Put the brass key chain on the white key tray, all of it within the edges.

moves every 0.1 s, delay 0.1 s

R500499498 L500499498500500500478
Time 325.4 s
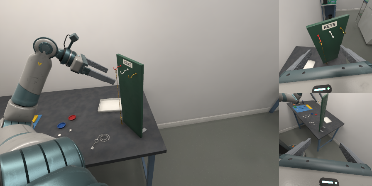C535 R609561326440563549559493580128e645570225 L465576395573560532542498409128e381601332

L499498498500499501500
L498497498499498503471
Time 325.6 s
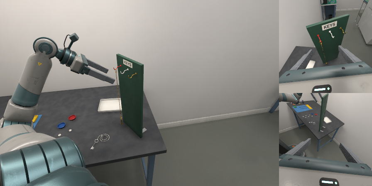C535 R609561326440563549559493580128e645570225 L465576395573560532542498409106e381601332

L497496497498496506500
L496495496496495510478
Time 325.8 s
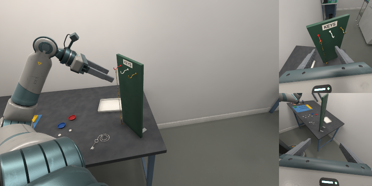C535 R609561326440563549559493580128e645570225 L464575395572561533543498410084e381601332

L495494495495493513500
L494492495494491516478
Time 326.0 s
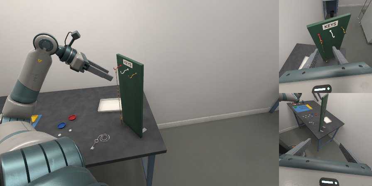C535 R609561326440563549559493580128e646570225 L464575395568566533545498411062e381598334

L494491496493490518500
L495490496493490519500
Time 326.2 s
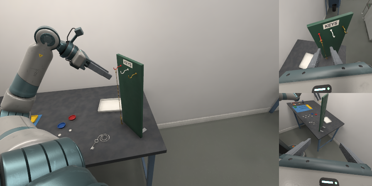C535 R609561326440563549559493580128e645570225 L463574394560572534550500413040e380592336

L496490497492490519500
L496490497493489519500
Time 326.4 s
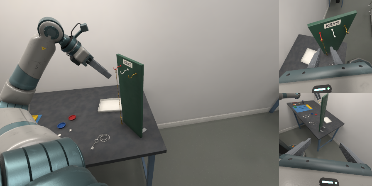C535 R609561326440563549559493580128e645570225 L462573394550579534554501416040e380585340

L497490498493490518500
L498491498494491516500
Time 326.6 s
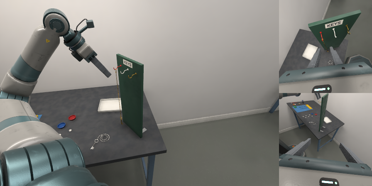C535 R609561326440563549559493580128e645570225 L461571394540586533559504419040e382577344

L499492499495493513500
L499494499496494510500
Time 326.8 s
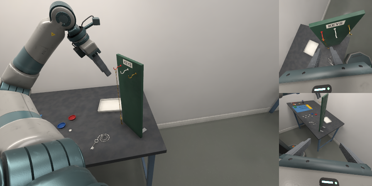C535 R609561326440563549559493580128e645570225 L461570394531590532562506422040e383569347

hold
L499497498499498503500
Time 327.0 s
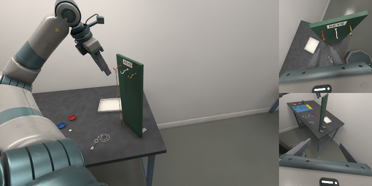C535 R609561326440563549559493580128e645570225 L461569394525592531564508424040e385564349

hold
L500498498
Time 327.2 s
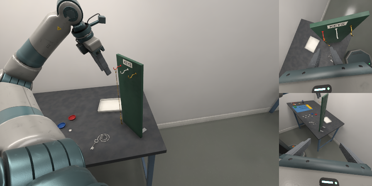C535 R609561326440563549559493580128e645570225 L461569394523592530565509424040e385563350

hold
hold
hold
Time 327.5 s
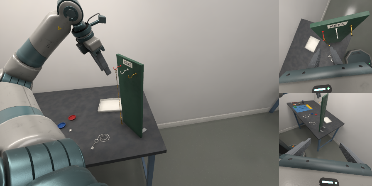C535 R609561326440563549559493580128e645570225 L461569394523592530565509425040e386562350

hold
L500498497
hold
L500497497
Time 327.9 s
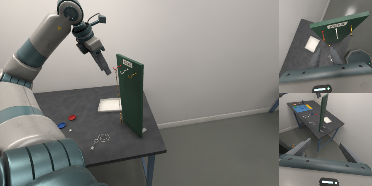C535 R609561326440563549559493580128e645570225 L461569394523592530565509425040e386562350

hold
hold
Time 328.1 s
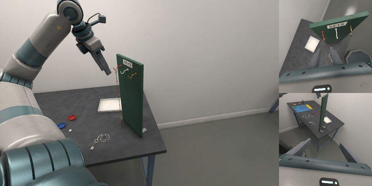C535 R609561326440563549559493580128e645570225 L461569394523592530565509425040e386562350

hold
L503500501500500500492
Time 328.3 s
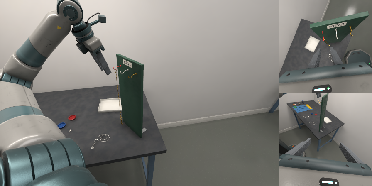C535 R609561326440563549559493580128e645570225 L461569394523592530565509425040e386562350

L507502504
L512504509
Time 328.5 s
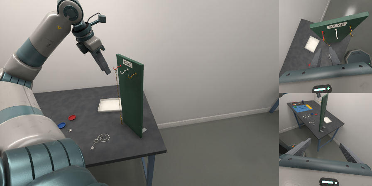C535 R609561326440563549559493580128e645570225 L462569394523592530565509425032e386562350

L516506512
L518507514
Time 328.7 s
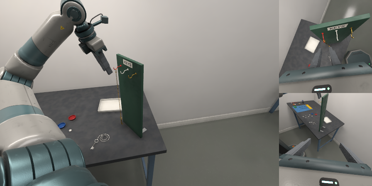C535 R609561326440563549559493580128e645570225 L463570396523593530565508425032e386561351

L518507514
L516506513
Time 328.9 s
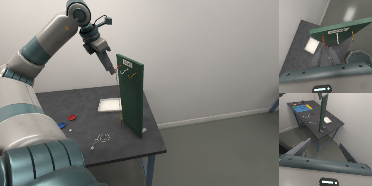C535 R609561326440563549559493580128e645570225 L466571398523593530565508424032e387559352

L514504511
L510503508
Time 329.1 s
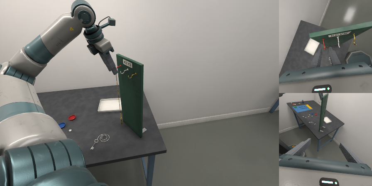C535 R609561326440563549559493580128e645570225 L469572401523593530565508425032e388557352

L507502505
hold
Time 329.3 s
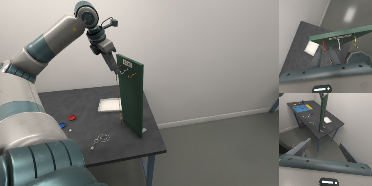C535 R609561326440563549559493580128e645570225 L470573402523593530565509425032e389556353

hold
L501499499
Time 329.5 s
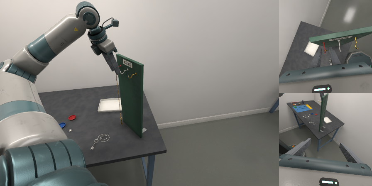C535 R609561326440563549559493580128e645570225 L471573403523593530565509425032e389556353

L501499498500500500468
hold
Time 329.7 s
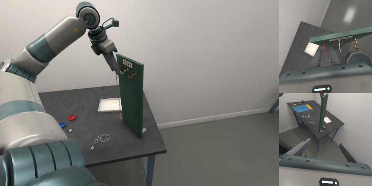C535 R609561326440563549559493580128e645570225 L471573403523593530565509425032e389556353

hold
hold
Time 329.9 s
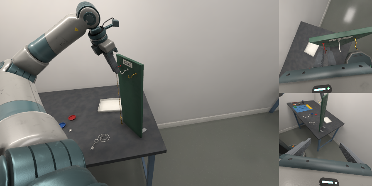C535 R609561326440563549559493580128e645570225 L471573403523593530565508425015e389555354

hold
hold
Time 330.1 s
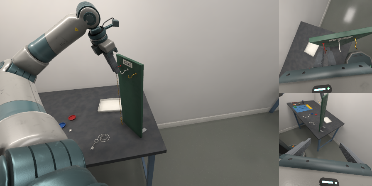C535 R609561326440563549559493580128e645570225 L471573403523593530565508425014e390555354

hold
hold
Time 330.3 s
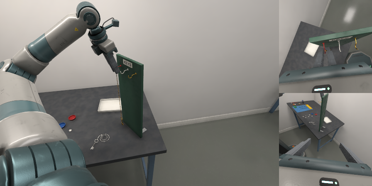C535 R609561326440563549559493580128e645570225 L471573403523593530565508425014e390555354

hold
hold
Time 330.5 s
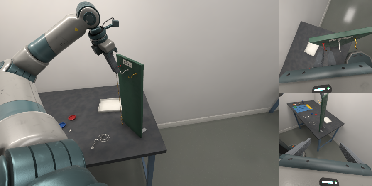C535 R609561326440563549559493580128e645570225 L471573403523593530565508425014e390555354

L498497497495500506500
L497495496490500512500
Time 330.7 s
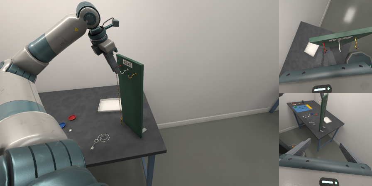C535 R609561326440563549559493580128e645570225 L471573403523593530565508425014e390555354

L495494495486500517500
L495492494484500519500
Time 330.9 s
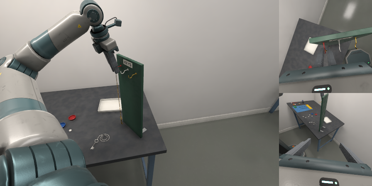C535 R609561326440563549559493580128e646570225 L471573402516596524564508424014e392552355

L495492493484500519500e534460518
L494491493485500519500
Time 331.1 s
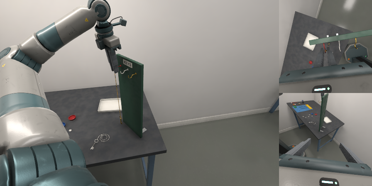C535 R609561326440563549559493580128e645570225 L470572402506599515563508423014e396545358

L494489493489500514500
L493486492e513477503
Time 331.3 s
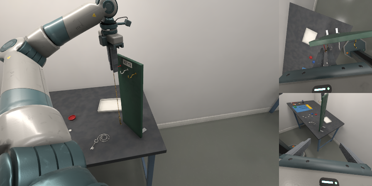C535 R609561326440563549559493580128e645570225 L469571401496600507563508422014e401539360

L492482491e503479496
L491478491e498478492
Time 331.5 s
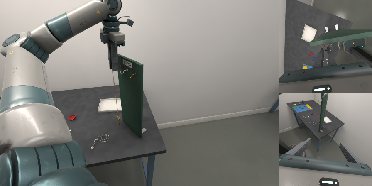C535 R608562326440563549559493580128e645570224 L468569400492600504562508422014e403536361

L491476490e497478491
L492477491500499500500e497479491
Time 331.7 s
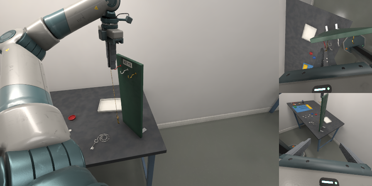C535 R608561326440563549559493580128e645570225 L467566399492600504562508422014e403533360

L492483495502496499500e494486491
L490490500504492497500e490492490
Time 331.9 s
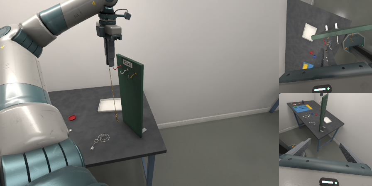C535 R609561326440563549559493580128e645570225 L465562398492600504563508422014e402530358

L486495505506488496500e486500490
L482498509507486495500e484506490
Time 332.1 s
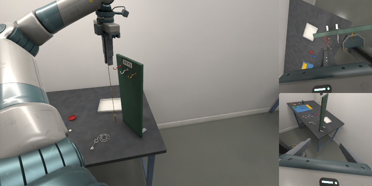C535 R609561326440563549559493580128e645570225 L464561398493600506566509426014e400528357

L479500514507485494500e483512491
L476502519508485494500e484515492
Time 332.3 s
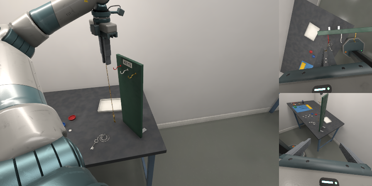C535 R608561326440563549559493580128e645570225 L461561400496600509572509431014e398529355

L474503526508484494500e484516492
L472504531508484494500e486515493
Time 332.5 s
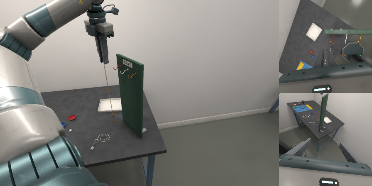C535 R609561326440563549559493580128e645570225 L457561403498599512578509438014e395532354

L470505538508484494500e488508492
L468506544508484494500e489503491
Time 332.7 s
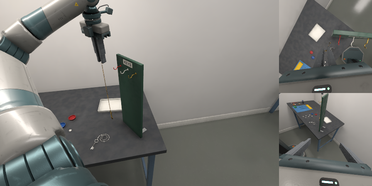C535 R609561326440563549559493580128e645570225 L453562409501599516583508446014e392535353

L466506550509484495500e491492489
L465506554509484495500e495489492
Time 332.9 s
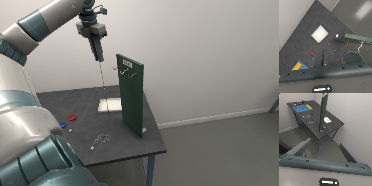C535 R609561326440563549559493580128e645570225 L447564418503598521589507455014e390536350

L467506556509485495500
L470507556508485495500
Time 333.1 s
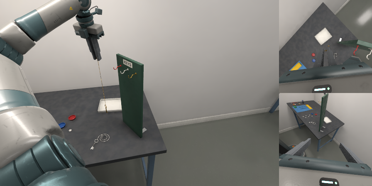C535 R609561326440563549559493580128e645570225 L443565425504597524592506461014e389535350

L475506554508486496500
L479506550508487496500
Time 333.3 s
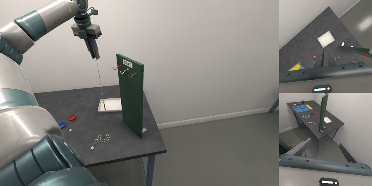C535 R609561326440563549559493580128e645570225 L438566434505596528595505469014e390534350

L483504544507489496500
L486502539507490496500
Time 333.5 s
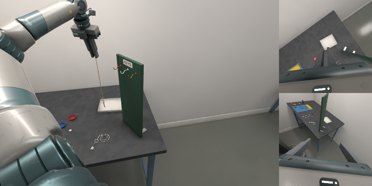C535 R609561326440563549559493580128e645570225 L435567442504595532597503476014e391532350

L489500533506491497500
L492500527505493498500
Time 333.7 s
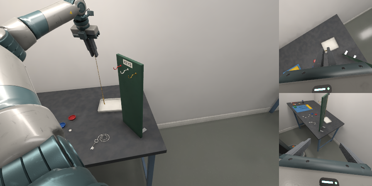C535 R609561326440563549559493580128e645570225 L432568448505594535598502482014e393531351

L495500520504495498500
L496499514503496499500
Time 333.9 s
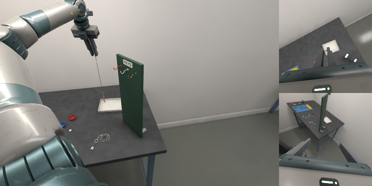C535 R609561326440563549559493580128e645570225 L431568453504593537599501486014e394529352

L498498508
hold
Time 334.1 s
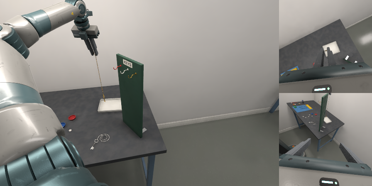C535 R609561326440563549559493580128e645570224 L431568455504592539599501488014e395528353

hold
hold
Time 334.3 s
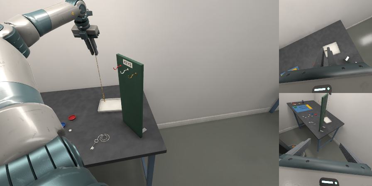C535 R609561326440563549559493580128e645570224 L430568456504592539599501488014e396528353

hold
hold
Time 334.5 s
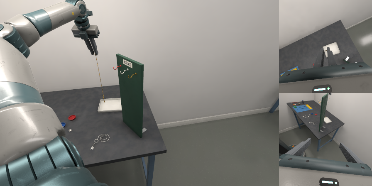C535 R609561326440563549559493580128e645570224 L431568456504592539599501489014e396528353

hold
hold
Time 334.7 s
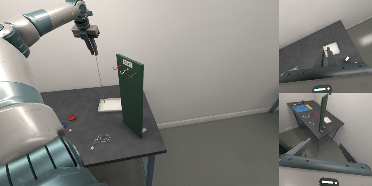C535 R609561326440563549559493580128e645570225 L431568456504592539599501489014e396528353

hold
hold
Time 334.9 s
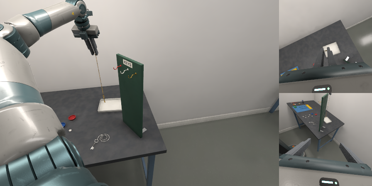C535 R609561326440563549559493580128e645570224 L431568456504592539599501488014e396528353

hold
hold
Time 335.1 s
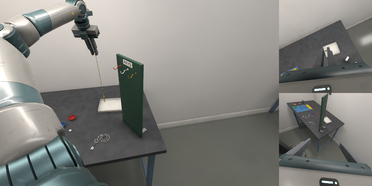C535 R609561326440563549559493580128e645570225 L431568456504592539599501488014e396528353

hold
hold
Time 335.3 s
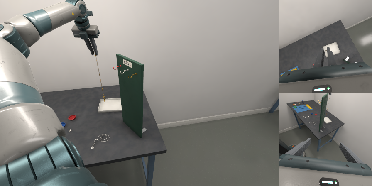C535 R609561326440563549559493580128e645570225 L431568456504592539599501488014e396528353

hold
hold
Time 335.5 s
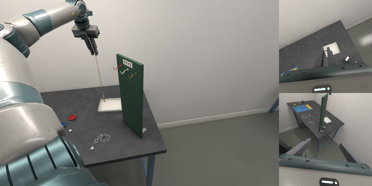C535 R609561326440563549559493580128e645570225 L431568456504592539599501488014e396528353

hold
hold
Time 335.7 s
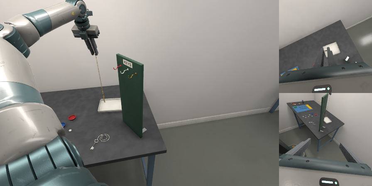C535 R609561326440563549559493580128e645570225 L431568456504592539599501488014e396528353

L503505497500500499500
L507513498
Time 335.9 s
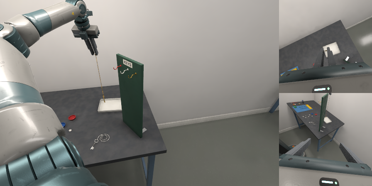C535 R609561326440563549559493580128e645570225 L431568456504592539599501488014e396528353

L512521498
L515526499
